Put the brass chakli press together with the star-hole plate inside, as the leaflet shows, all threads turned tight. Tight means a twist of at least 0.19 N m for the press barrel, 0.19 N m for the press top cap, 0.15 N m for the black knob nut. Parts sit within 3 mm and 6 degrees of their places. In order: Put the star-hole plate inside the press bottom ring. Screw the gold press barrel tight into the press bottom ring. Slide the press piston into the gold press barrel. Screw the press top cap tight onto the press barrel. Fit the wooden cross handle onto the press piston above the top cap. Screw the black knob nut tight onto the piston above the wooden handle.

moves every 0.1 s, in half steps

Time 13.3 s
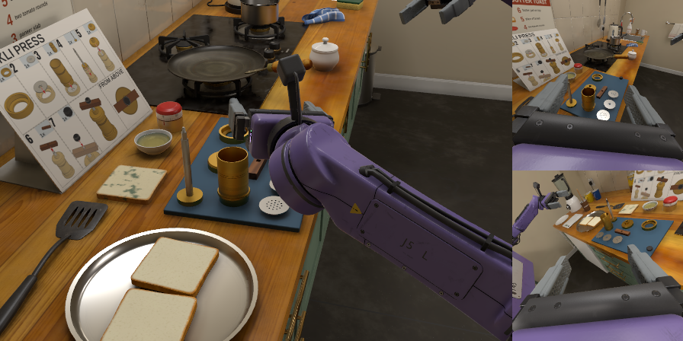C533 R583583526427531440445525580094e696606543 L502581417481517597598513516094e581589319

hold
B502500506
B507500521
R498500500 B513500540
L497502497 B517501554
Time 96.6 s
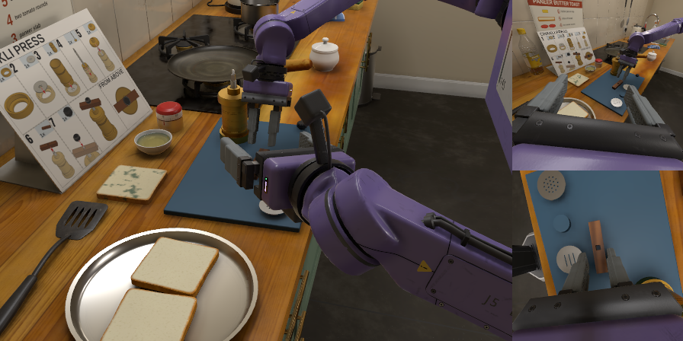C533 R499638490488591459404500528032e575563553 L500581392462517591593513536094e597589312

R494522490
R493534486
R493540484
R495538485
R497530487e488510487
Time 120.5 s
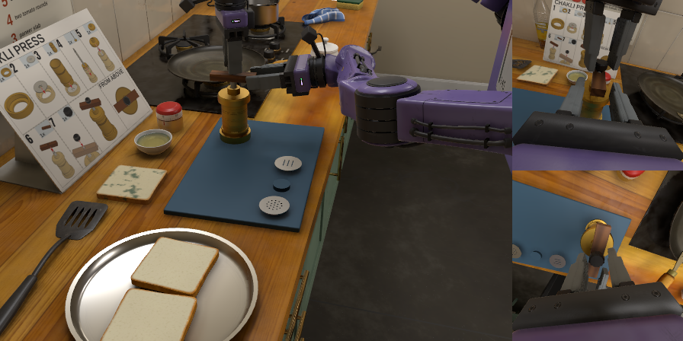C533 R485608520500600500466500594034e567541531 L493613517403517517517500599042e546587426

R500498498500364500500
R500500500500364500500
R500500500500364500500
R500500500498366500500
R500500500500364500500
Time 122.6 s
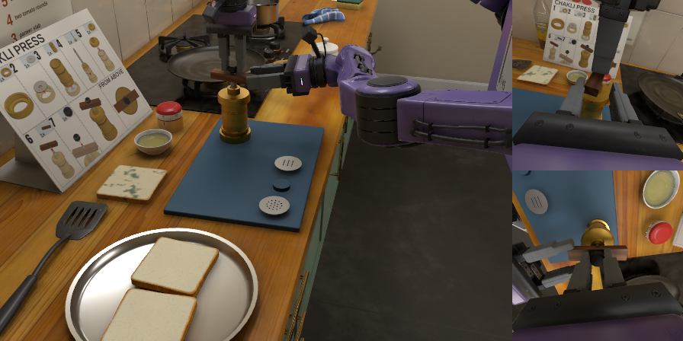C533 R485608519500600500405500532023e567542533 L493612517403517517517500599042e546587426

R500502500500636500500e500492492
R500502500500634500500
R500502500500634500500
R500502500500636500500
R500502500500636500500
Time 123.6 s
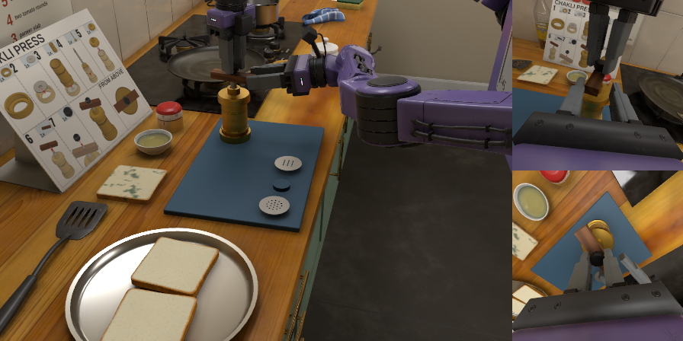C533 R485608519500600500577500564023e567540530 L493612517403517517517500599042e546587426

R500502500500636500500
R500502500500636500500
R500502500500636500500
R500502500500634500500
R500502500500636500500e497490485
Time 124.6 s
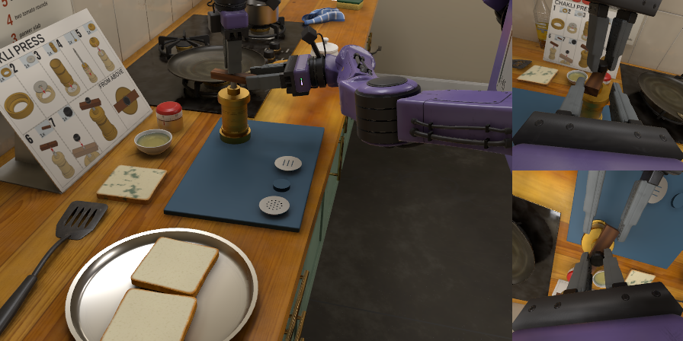C533 R485608519500600500517500401023e567536525 L493613517403517517517500599042e546587426

R500498500500544500500
hold
hold
hold
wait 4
R500496500500500500511
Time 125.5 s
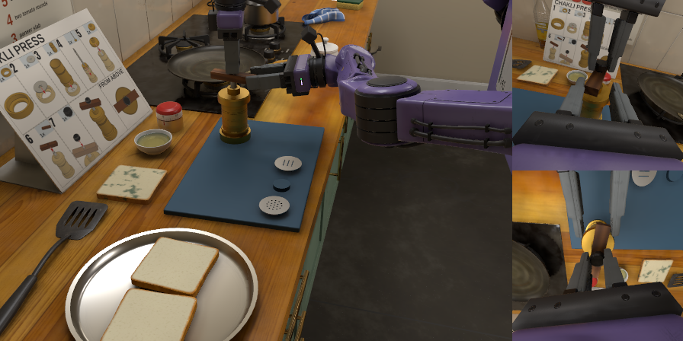C533 R484608519500600500497500400023e566536524 L493613517403517517517500599042e546587426

hold
hold
hold
R500502498500476500500
R500502498500430500500
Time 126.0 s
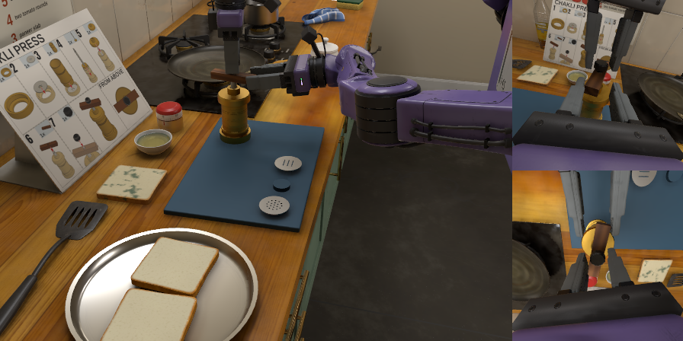C533 R484608519500600500501500400034e566536525 L493613517403517517517500599042e546587426

R502500500500390500500
R500500500500370500500e502504509
R500500500500366500500
R500500498500364500500
R500500500500364500500
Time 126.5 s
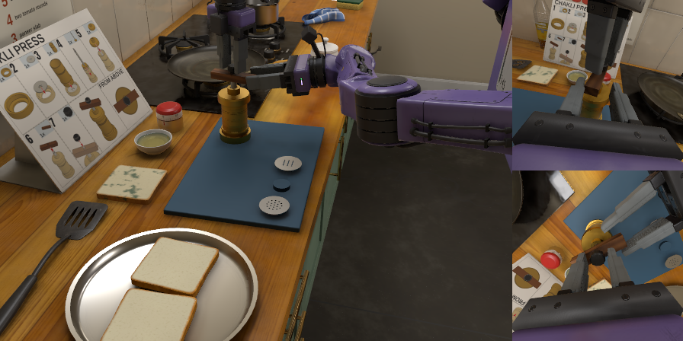C533 R484608519500600500582500442034e567537527 L493612517403517517517500599042e546587426

R500500500500364500500
R500500500500364500500
R500498500500364500500
R500500500500366500500
R500500500500366500500
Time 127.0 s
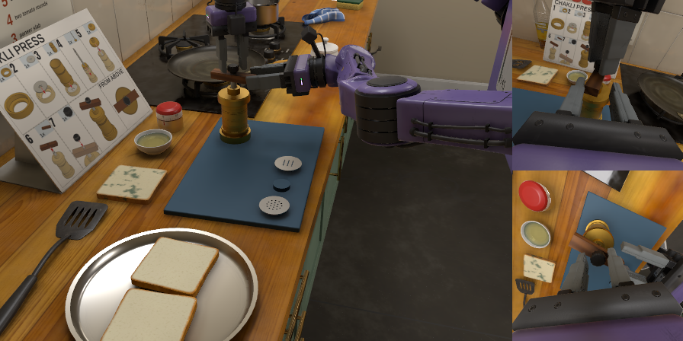C533 R485608519500600500590500543034e567540530 L493613517403517517517500599042e546587426

R500500498500364500500e501504504
R500498500500364500500
R500498500500364500500
R500500500500366500500
R500500500500364500500
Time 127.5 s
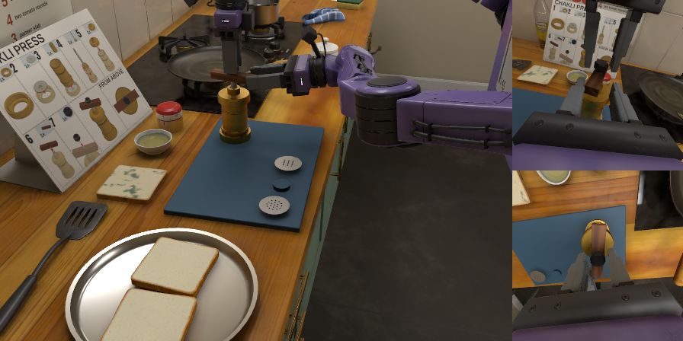C533 R484608519500600500507500600034e567541531 L493612517403517517517500599042e546587426

R500500498498364500500
R500500500498364500500
R500500500500366500500e500502502
R500500500500366500500
R500500498500364500500
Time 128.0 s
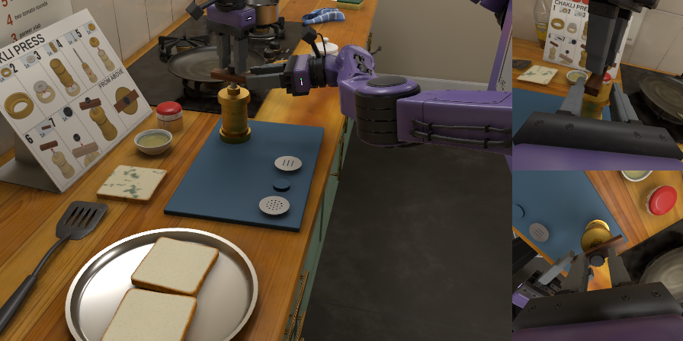C533 R484608519500600500417500555034e567542532 L493613517403517517517500599042e546587426

R500500500500364500500
R502500500500364500500
R502500500500364500500
R500500500500364500500
R500500498500390500500
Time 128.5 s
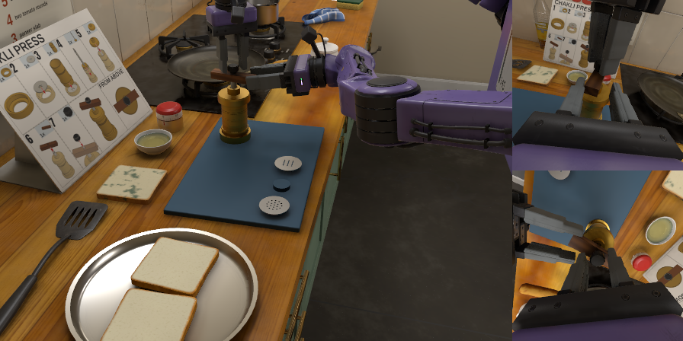C533 R485608519500600500411500454034e567543534 L493613517403517517517500599042e546587426

R500500500500436500500
R500498500500476500466
hold
hold
hold
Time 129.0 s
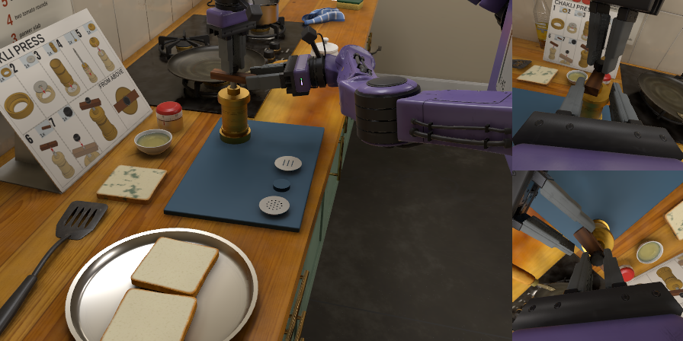C533 R485608519500600500428500431022e567544534 L493613517403517517517500599042e546587426

R500500498500526500500
R500500498500570500500e499494494
R500502500500610500500
R500502500500630500500
R500502500500634500500
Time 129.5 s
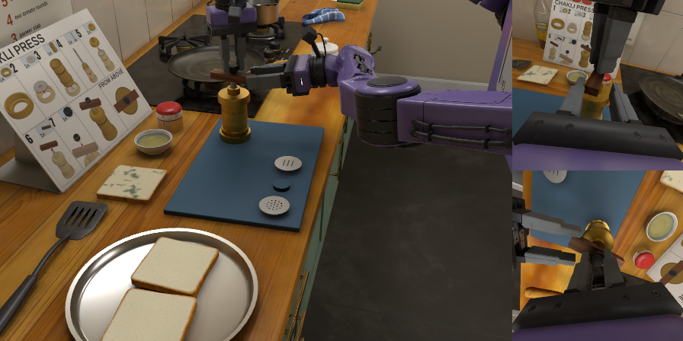C533 R485608519500600500402500480022e567543533 L493612517403517517517500599042e546587426

R500502500500636500500
R500502500500636500500
R500502500500636500500
R500502500500634500500e500492492
R500502500500634500500
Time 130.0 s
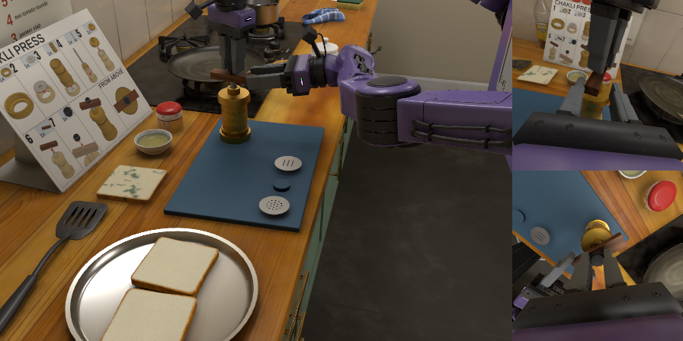C533 R485608519500600500434500575022e567542532 L493612517403517517517500599042e546587426

R500502500500636500500
R500502500500636500500
R500502500500636500500
R500502500500636500500
R500502500500636500500
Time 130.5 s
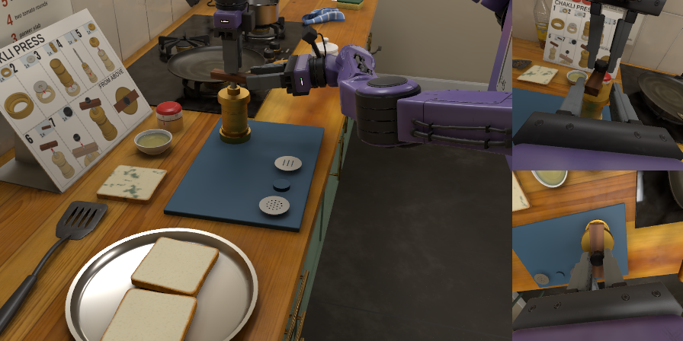C533 R485608519500600500534500594022e567541531 L493612517403517517517500599042e546587426

R498502500500636500500e499490487
R498502500500636500500
R498502500500636500500
R500502500500634500500
R500502500500634500500
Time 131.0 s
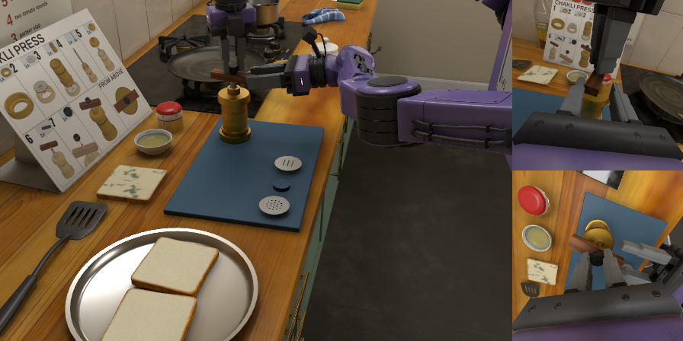C533 R485608519500600500599500517022e567539529 L493612517403517517517500599042e546587426

R500502500500636500500
R500502500500636500500
R500502500500636500500
R500502500500636500500e500490484
R500502500500636500500
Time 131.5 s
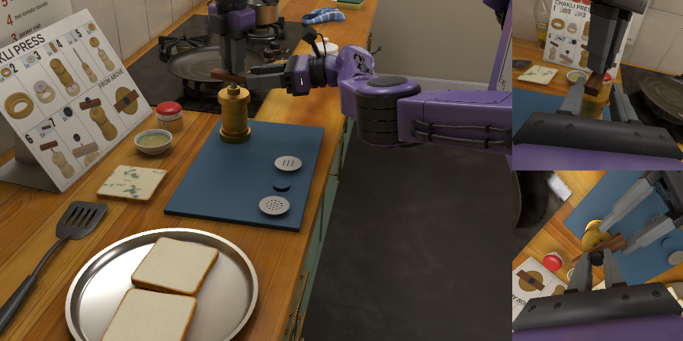C533 R485608519500600500571500430022e567537527 L493612517403517517517500599042e546587426

R500500500500636498500
R500500500500610498500
R500500500500564498500
R500500500500526500500
hold
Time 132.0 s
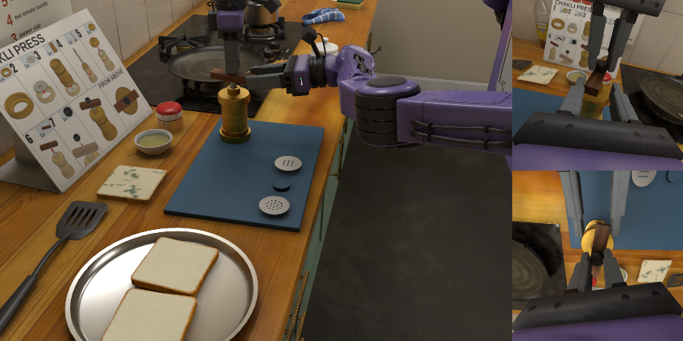C533 R484608519500600500497500400022e567536524 L493612517403517517517500599042e546587426

hold
hold
R500500500500498500512
hold
hold
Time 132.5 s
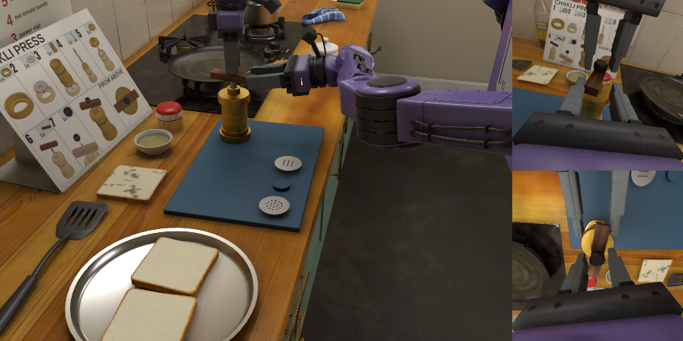C533 R484608519500600500497500400034e567536525 L493612517403517517517500599042e546587426

hold
R500498500500476500500
R500498500500430500500
R500500500500390500500
R502500500500370500500
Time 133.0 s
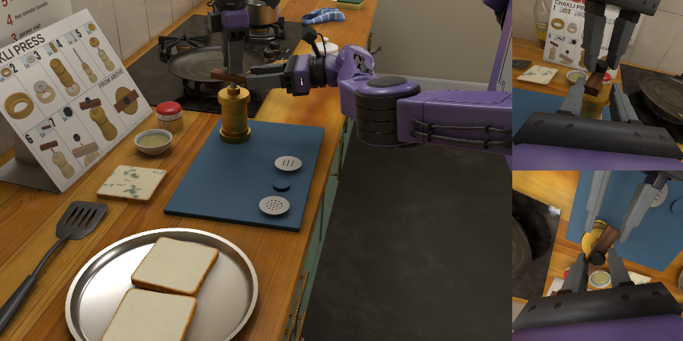C533 R484608519500600499541499409034e567537526 L493612517403517517517500599042e546587426

R500500500500366500500
R500500500500364500500
R500500500500364500500e501504506
R500500500500364500500
R500500498500364502500
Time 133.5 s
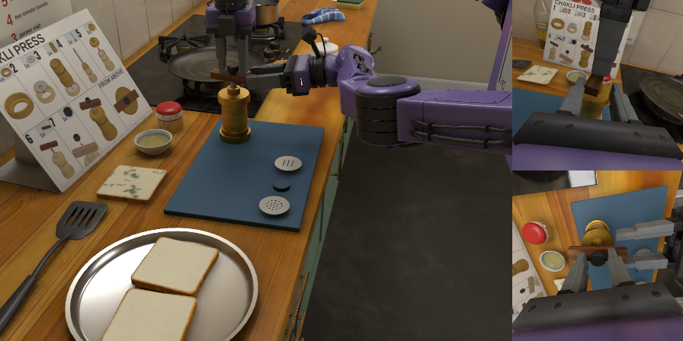C533 R484608519501600500600499492034e567539528 L493612517403517517517500599042e546587426

R500500498500366502500
R500500500500366500500
R500500500500366500500
R500500500500364500500
R500500500500364500500
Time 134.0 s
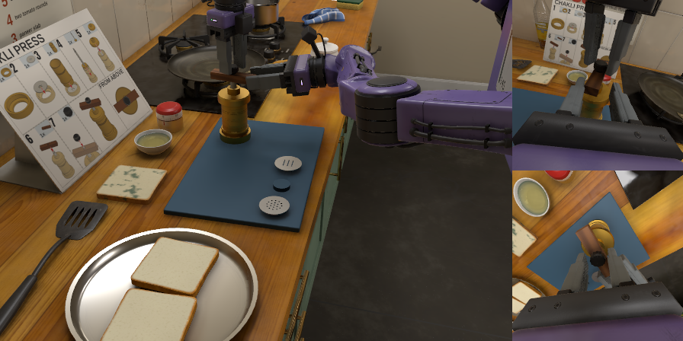C533 R484608519500600500565500576034e567540530 L493613517403517517517500599042e546587426

R500498500500364500500
R500500500500364500500e502502502
R500500500500364500500
R500500498500364500500
R500500498500364500500
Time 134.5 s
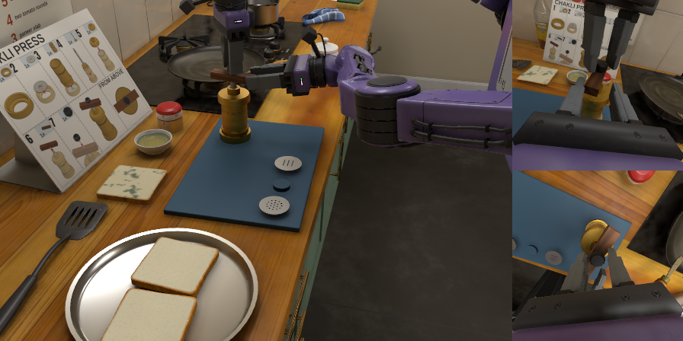C533 R484608519500600500456500590034e567541531 L493612517403517517517500599042e546587426

R500500500498366500500
R500500500498366500500
R500498500498366500500
R502500500500364500500
R502500500500364500500
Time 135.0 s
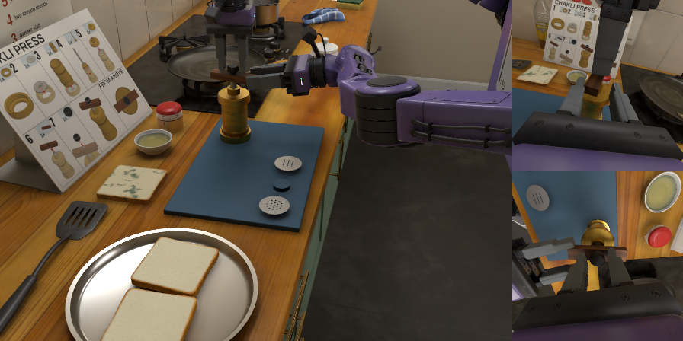C533 R485608519500600500400500506034e567543533 L493613517403517517517500599042e546587426

R500500500500364500500
R500500500500364500500e500500500
R500500500500390500500
R500498498500434500500
R500498498500476500466
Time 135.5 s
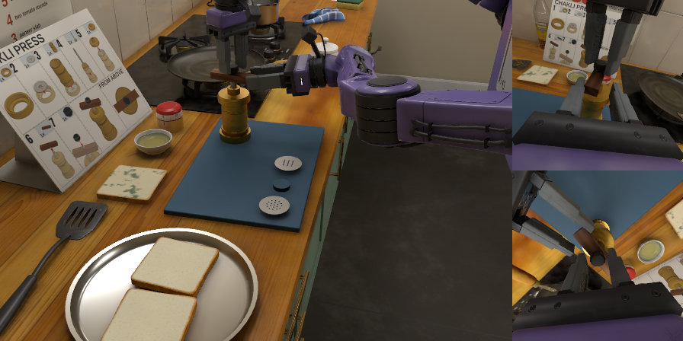C533 R485608519500600500427500431034e567543533 L493612517403517517517500599042e546587426

R500500500
R500500500500500500500
hold
hold
hold
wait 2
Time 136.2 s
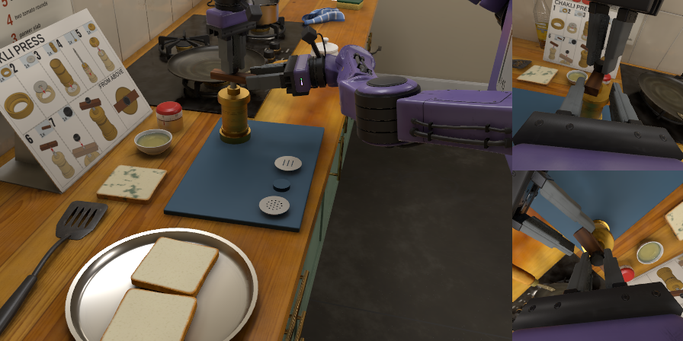C533 R485608519500600500428500431023e567543533 L493613517403517517517500599042e546587426

R500500500500526500500
R500500500500570500500
R500502500500610500500
R500502500500630500500
R500502500500634500500
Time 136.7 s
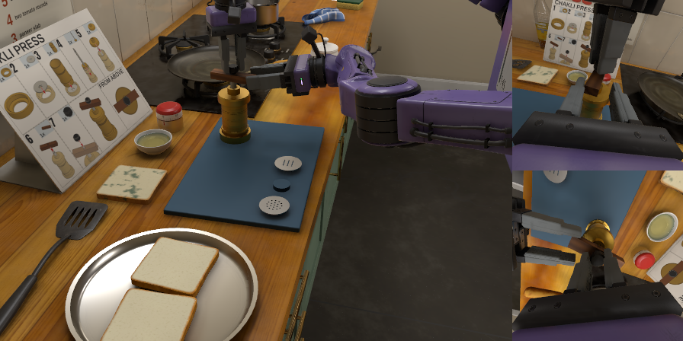C533 R485608519500600500405500470023e567543533 L493612517403517517517500599042e546587426

R500502500500636500500e501492494
R500502500500636500500
R500502500500636500500
R500502500500636500500
R500502500500636500500
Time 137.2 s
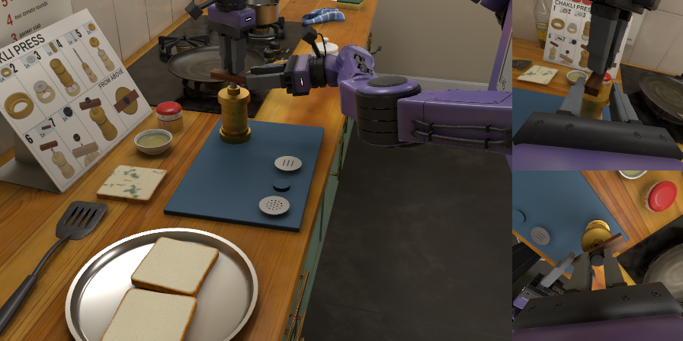C533 R485608519500600500434500576023e567542532 L493612517403517517517500599042e546587426

R500502500500636500500
R500502500500634498500
R500502500500634498500e498494489
R500504500500636498500
R500504500500636500500
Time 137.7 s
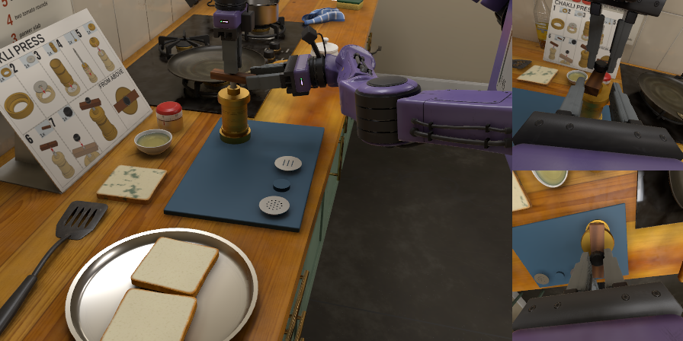C533 R484608519500600500533500594023e567541531 L493612517403517517517500599042e546587426

R500502500500636500500
R500502500500636500500
R500502500500636498500
R500502500500636498500e499492485
R500504500500636500500
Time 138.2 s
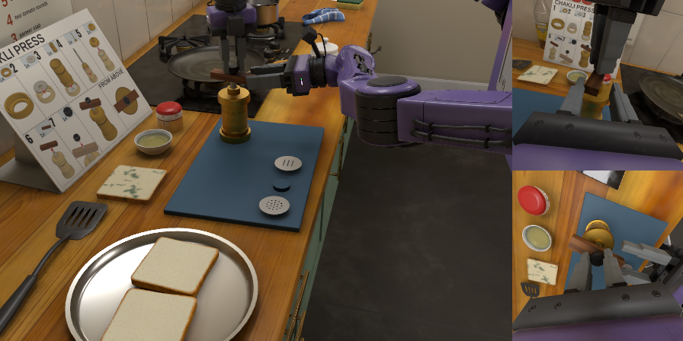C533 R485608519500600500599500517023e567539529 L493613517403517517517500599042e546587426

R500504500500636500500
R500502500500634500500
R500502500500634498500
R500502500500636498500
R500502500500636500500
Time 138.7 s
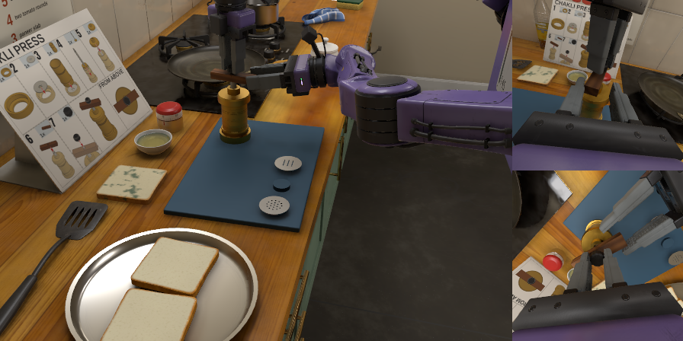C533 R484608519500600500563500423023e567538527 L493612517403517517517500599042e546587426

R500500500500636500500e500490482
R500500500500610500500
R500500500500566500500
hold
hold
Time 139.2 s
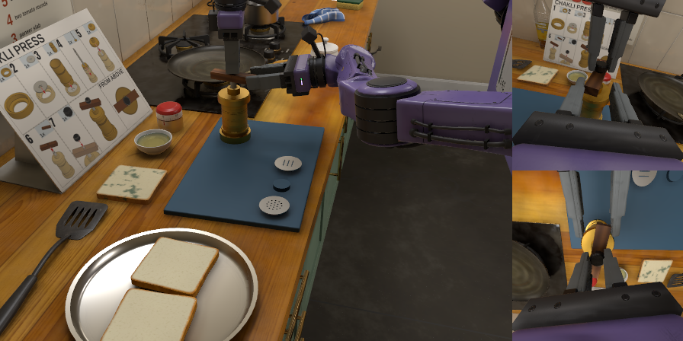C533 R485608519500600500497500400023e567536524 L493612517403517517517500599042e546587426

hold
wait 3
R500502500
hold
hold
R500502500500500500511
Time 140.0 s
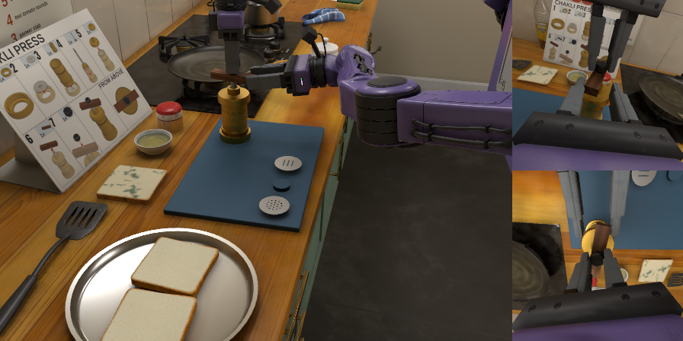C533 R485608519500600500497500400028e567536525 L493612517403517517517500599042e546587426

hold
hold
hold
R500498500500474500500
R500498500500430500500
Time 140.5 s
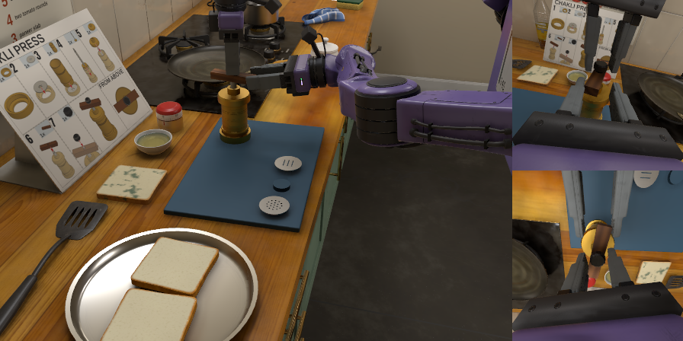C533 R485609519500600500506500400034e567536525 L493612517403517517517500599042e546587426

R500500500500390500500
R500500500500370500500
R500500498500366500500
R500500498500364500500
R500500500500364500500
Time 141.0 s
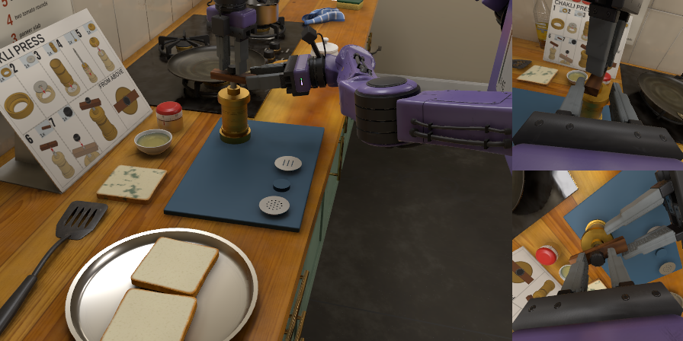C533 R485609519500600500587500451034e567538528 L493612517403517517517500599042e546587426

R500500500500364500500
R500500500500366500500e499504504
R500500500500366500500
R500500500500364500500
R500500500500364500500
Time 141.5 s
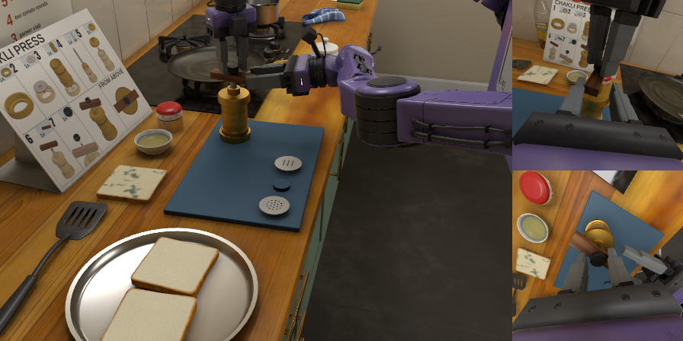C533 R485609519500600500585500552034e567540529 L493612517403517517517500599042e546587426

R500500500500364500500
R500498500500364502500
R500498498500364502500
R500500500500366500500
R500500498500366500500
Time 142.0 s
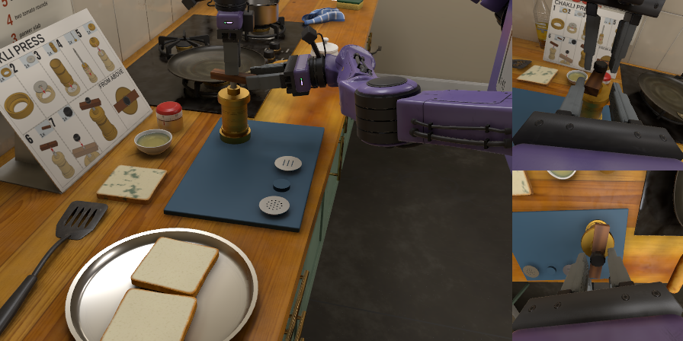C533 R485609519500600500497500600034e567541532 L493612517403517517517500599042e546587426

R500500500500366500500e500502502
R500500500500364500500
R500500500500364500500
R500500500500364500500
R500500500500364500500
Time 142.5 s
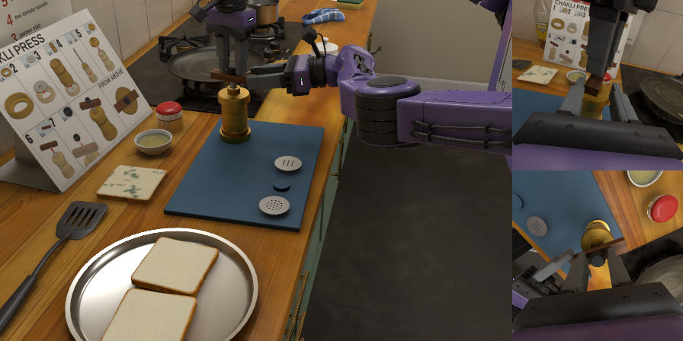C533 R484609519500600500417500555034e567542532 L493612517403517517517500599042e546587426

R500500500500364500500
R500500498500364500500
R500500500500366500500
R500500500500366500500
R502500500500390500500
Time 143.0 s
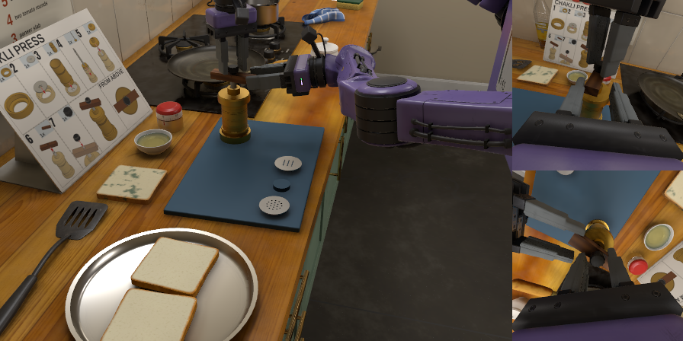C533 R484609519500600500411500454034e567544534 L493612517403517517517500599042e546587426

R500498500500434500500
R500498498500474500466
hold
hold
R500500500
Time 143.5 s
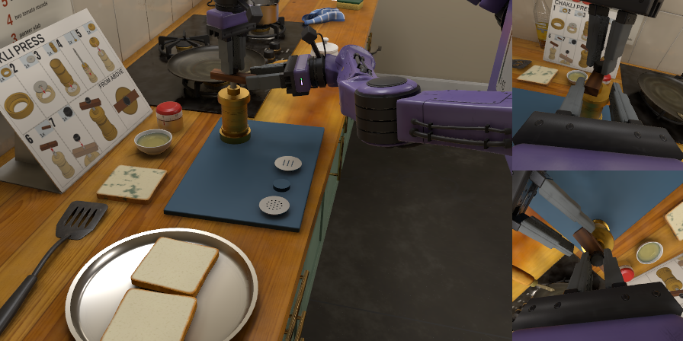C533 R484609519500600500428500431022e567544534 L493613517403517517517500599042e546587426

R500500500500526498500e502494492
R500502500500572500500
R500502500500612500500
R500502500500630500500
R500502500500634500500
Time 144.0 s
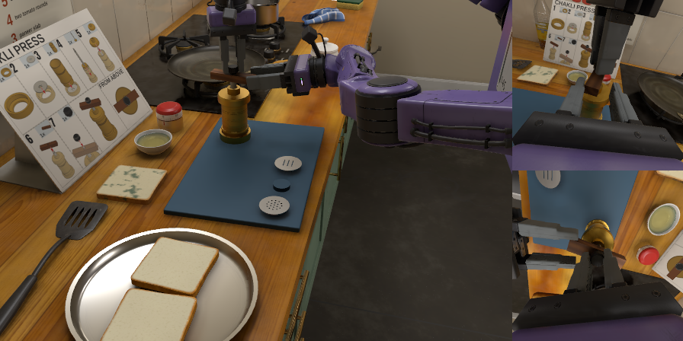C533 R484609519500600500400500490022e567543533 L493612517403517517517500599042e546587426

R500502500500636500500
R500504500500636500500
R500504500500636500500
R500504500500636500500e500492492
R500502500500636500500
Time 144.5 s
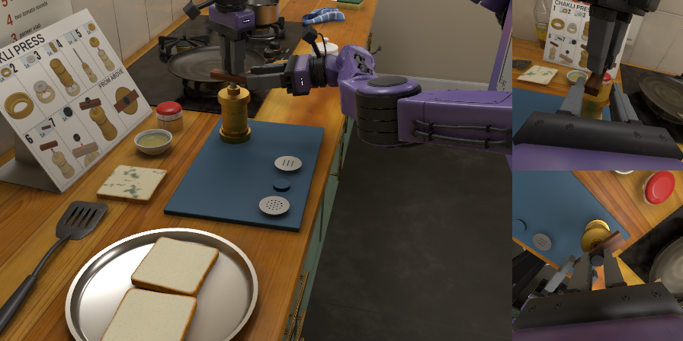C533 R485609519500600500443500582022e567542532 L493612517403517517517500599042e546587426

R500502500500636500500
R500502500500638500500
R500502500500638500500
R500502500500636500500
R498502500500636500500
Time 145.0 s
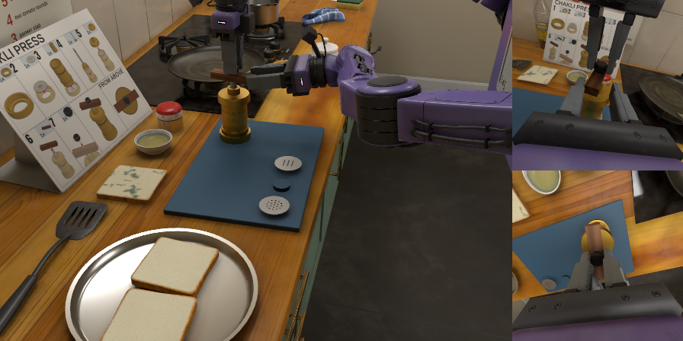C533 R485609519500600500544500590022e567541531 L493612517403517517517500599042e546587426

R498502500500636500500e500492490
R498502500500612500500
R500502500500566500500
hold
hold
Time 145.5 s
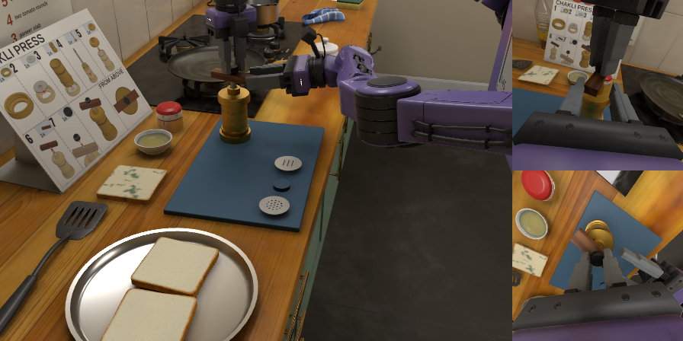C533 R485609519500600500587500549022e567540530 L492612517403517516517500599042e546587426

hold
R500502500500488500500
R500502500500476500500
R500502500500478500500
R500502500500486500500
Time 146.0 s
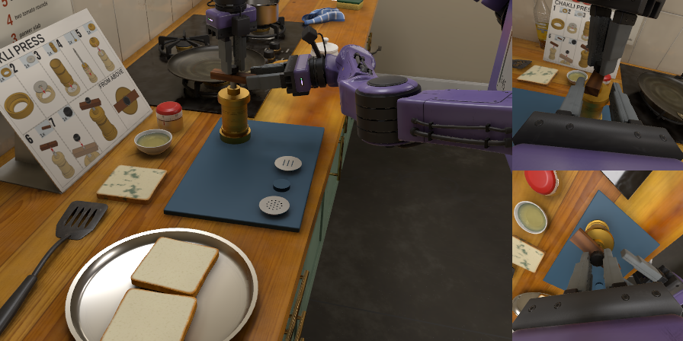C533 R485609519500600500582500557022e567540530 L493612517403517517517500599042e546587426

hold
hold
hold
R500502500500524500500
R500502500500552500500
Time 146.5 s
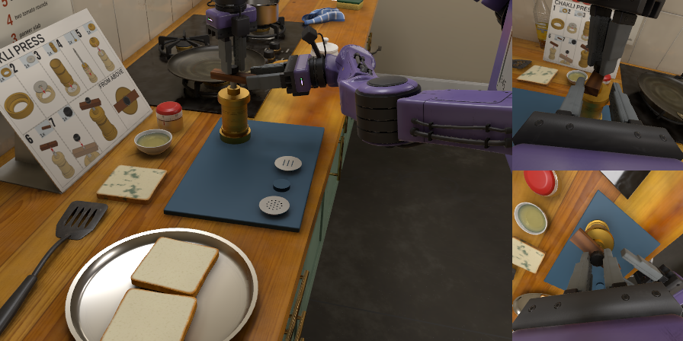C533 R485609519500600500586500551022e567540530 L493612517403517517517500599042e546587426

R500502500500570500500
R500502500500570500500
R500502500500548500500
R500502500500524500500
hold
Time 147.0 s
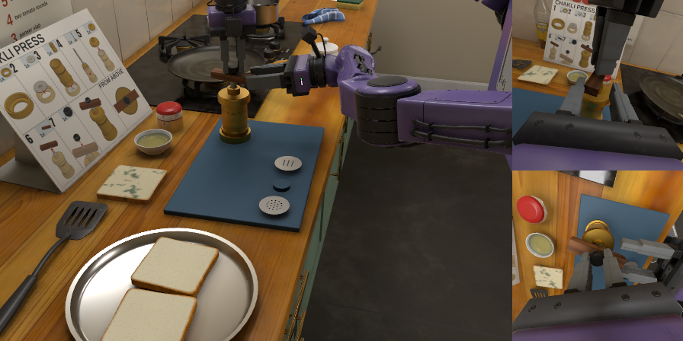C533 R485609519500600500599500515022e567539529 L493612517403517517517500599042e546587426

hold
hold
R498502500500486500500
R498502500500476500500
R500502500500476500500
hold
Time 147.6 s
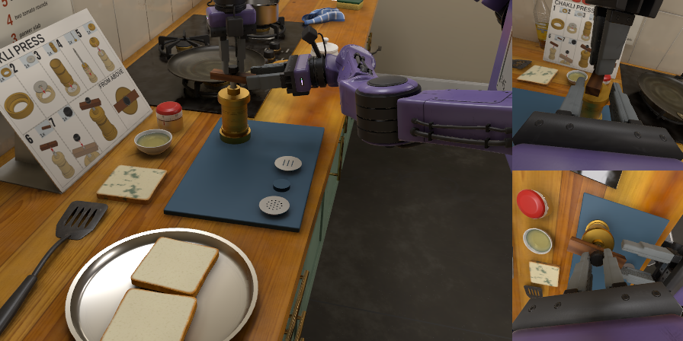C533 R485609519500600500597500524022e566540530 L493612517403517517517500599042e546587426

hold
hold
hold
R500502500500524500500
R500502500500550500500
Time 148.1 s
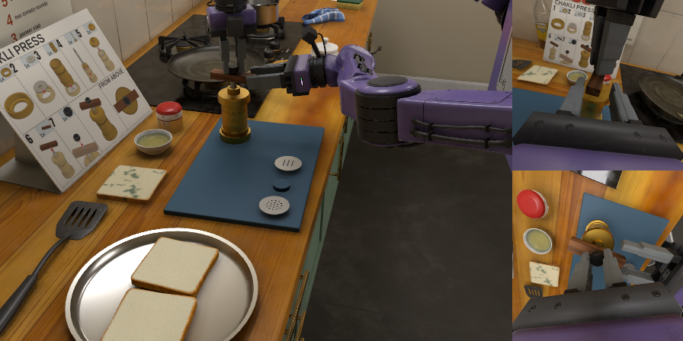C533 R485609519500600500598500518022e567540530 L493612517403517517517500599042e546587426

R500502500500570500500
R500502500500570500500
R500502500500550500500
hold
hold
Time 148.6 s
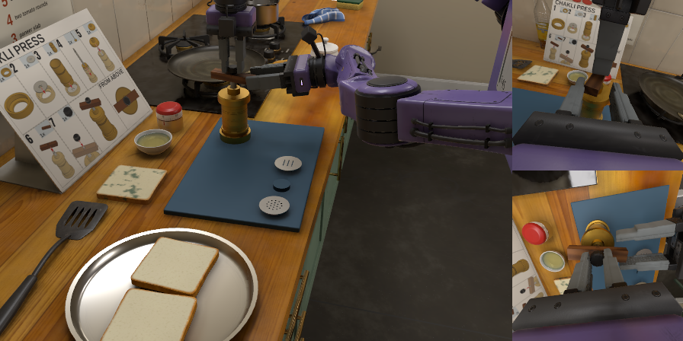C533 R485609519500600500598500480022e567539529 L493612517403517517517500599042e546587426

hold
R500502500500486500500
R500502500500476500500
R500502500500476500500
Re499498494
